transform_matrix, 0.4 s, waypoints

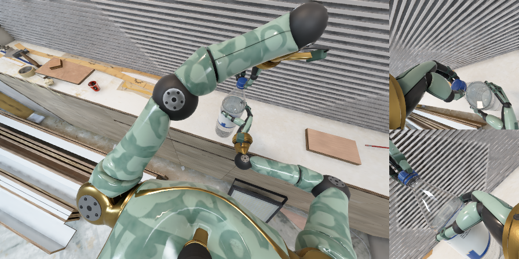R 466 -12 1092, 64 77 1, 77 -64 1, 80, tips 13 -7 104, 19 86 105, 4 85 106. L 470 -8 1215, 0 -1 -100, -83 -56 0, 23, tips 13 -21 104, 20 -57 105, 4 -57 105. Camera 119 21 1485, 46 17 -87, 34 -94 0
right matrix: -0.010 0.769 0.639 0.466 -0.001 -0.639 0.769 -0.012 1.000 0.007 0.007 1.092; gripper: 0.080; thumb: 0.013 -0.007 0.104; index: 0.019 0.086 0.105; middle: 0.004 0.085 0.106
left matrix: 0.563 -0.826 0.000 0.470 -0.826 -0.563 -0.007 -0.008 0.006 0.004 -1.000 1.215; gripper: 0.023; thumb: 0.013 -0.021 0.104; index: 0.020 -0.057 0.105; middle: 0.004 -0.057 0.105

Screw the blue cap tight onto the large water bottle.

right matrix: 0.000 0.777 0.630 0.467 0.000 -0.630 0.777 -0.012 1.000 0.000 0.000 1.089; gripper: 0.066; thumb: 0.011 0.037 0.103; index: 0.017 0.056 0.107; middle: 0.004 0.063 0.104
left matrix: 0.365 -0.931 -0.002 0.471 -0.931 -0.365 -0.001 -0.008 0.001 0.002 -1.000 1.216; gripper: 0.008; thumb: 0.017 -0.058 0.087; index: 0.017 -0.035 0.098; middle: 0.004 -0.038 0.097
